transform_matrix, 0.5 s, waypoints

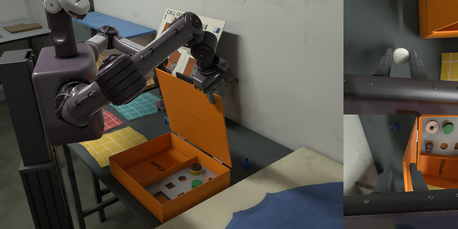R 505 -178 1141, 27 32 -91, -84 -39 -38, 32. L 433 191 860, 13 -41 -90, -96 -29 0, 29. Base. Camera 175 -1244 1646, 15 88 -45, 98 -20 -6
right matrix: 0.473 -0.839 0.270 0.505 -0.866 -0.387 0.316 -0.178 -0.160 -0.384 -0.909 1.141; gripper: 0.032
left matrix: 0.264 -0.956 0.129 0.433 -0.861 -0.294 -0.415 0.191 0.434 -0.001 -0.901 0.860; gripper: 0.029
base: 0.000 0.000 0.000

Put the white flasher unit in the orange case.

right matrix: 0.471 -0.846 0.249 0.566 -0.867 -0.393 0.305 -0.148 -0.160 -0.359 -0.919 1.143
left matrix: 0.252 -0.961 0.115 0.389 -0.876 -0.276 -0.396 0.216 0.412 -0.001 -0.911 0.887; gripper: 0.026
